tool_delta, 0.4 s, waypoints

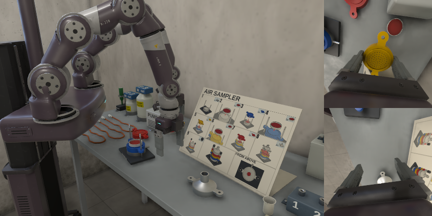R 17 414 801, 0 100 1, 73 -1 68, 92. L 42 414 1076, 0 100 0, 80 0 60, 80. Base. Camera 523, -1 31 95, 100 3 0

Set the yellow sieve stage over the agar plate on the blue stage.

R351503516500499496500 L489344458501500512492 B500500500
